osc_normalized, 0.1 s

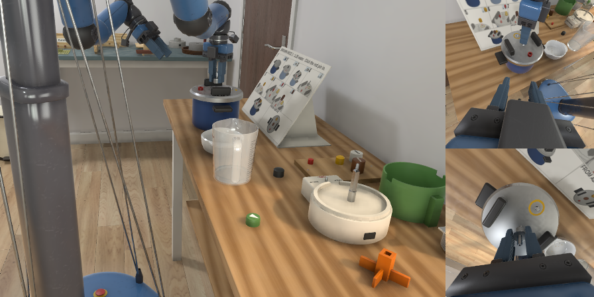R 548 74 173, 0 0 -100, 25 -97 0, 25. L 469 272 237, 28 -69 -67, -93 -37 -1, 42. Base. Camera -483 -931 488, 68 63 -37, 69 -72 5

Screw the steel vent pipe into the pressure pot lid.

[0.000, 0.000, 0.000, 0.000, 0.000, 0.000, 1.00, 0.000, 0.000, 0.000, 0.000, 0.000, 0.000, 0.10, 0.000, 0.000, 0.000]
